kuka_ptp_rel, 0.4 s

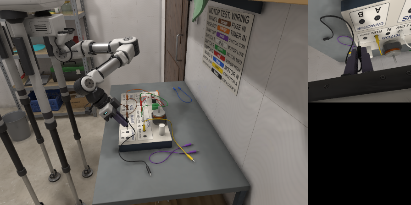R joints 11 96 98 114 -61 -101 -125, 543 -420 143, 59 -2 -80, 0 100 -3, 10. Torso joints 672. Base. Camera 595 -1120 636, 9 86 -50, 99 -11 -1

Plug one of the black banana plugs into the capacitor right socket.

PTP_REL {A1 -0.03, A2 -3.14, A3 3.69, A4 1.16, A5 3.80, A6 0.63, A7 -2.54}
GRIP(0.1)
